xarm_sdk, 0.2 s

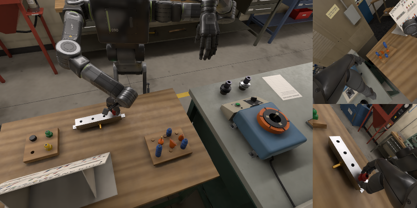R 427 -42 899, 0 0 -100, -75 -66 0, 19, tips 15 31 124, 24 66 125, 5 64 125, -10 43 56, -22 42 51. L 335 351 1223, 0 0 -100, -100 0 0, 96, tips 15 12 123, 21 -106 124, 4 -106 125, -13 -107 122, -28 -104 102. Base. Camera 967 97 1640, -62 9 -78, 7 100 6
right.set_servo_cartesian([427.3, -41.8, 899.3, 179.9, 0.2, -48.4])
right.set_gripper_position(172)
right.move_thumb(15.4, 30.6, 124.0)
right.move_index(23.9, 65.9, 125.5)
right.move_middle(5.4, 64.0, 125.1)
right.move_ring(-10.3, 42.8, 55.9)
right.move_little(-21.7, 41.6, 51.1)
left.set_servo_cartesian([335.0, 351.4, 1222.7, 180.0, 0.0, -90.0])
left.set_gripper_position(850)
left.move_thumb(15.0, 12.0, 123.1)
left.move_index(21.1, -105.6, 124.2)
left.move_middle(4.0, -106.2, 125.3)
left.move_ring(-12.5, -106.9, 121.5)
left.move_little(-28.1, -104.4, 102.2)
base.move(0.0, 0.0, 0.0)

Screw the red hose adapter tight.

right.set_servo_cartesian([429.3, -42.4, 899.3, 179.8, 0.2, -78.9])
right.set_gripper_position(42)
right.move_thumb(18.4, 50.9, 117.0)
right.move_index(21.9, 52.7, 121.3)
right.move_middle(6.0, 53.2, 121.1)
right.move_ring(-10.5, 42.4, 55.9)
right.move_little(-21.3, 41.6, 51.1)
left.set_servo_cartesian([335.1, 351.4, 1222.7, 179.9, 0.1, -90.1])
